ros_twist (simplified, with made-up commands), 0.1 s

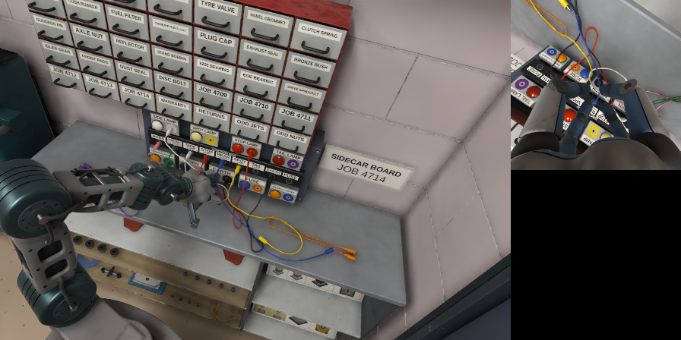R 537 6 878, 69 -19 -70, 28 96 1, 34, tips 0 -26 157, 22 0 158, 0 27 157, -22 0 158. Base. Camera -83 -232 1644, 70 12 -70, 30 -94 14

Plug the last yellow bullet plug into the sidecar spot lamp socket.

twist: {linear: {x: -0.002, y: -0.205, z: -0.040}, angular: {x: 0.86, y: 0.36, z: -0.97}}
gripper: {position: 0.034}
thumb: {thumb_x: 0.000, thumb_y: 0.000, thumb_z: 0.000}
index: {index_x: 0.000, index_y: 0.000, index_z: 0.000}
middle: {middle_x: 0.000, middle_y: 0.000, middle_z: 0.000}
ring: {ring_x: 0.000, ring_y: 0.000, ring_z: 0.000}
cmd_vel: {linear: {x: 0.000, y: 0.000}, angular: {z: 0.00}}
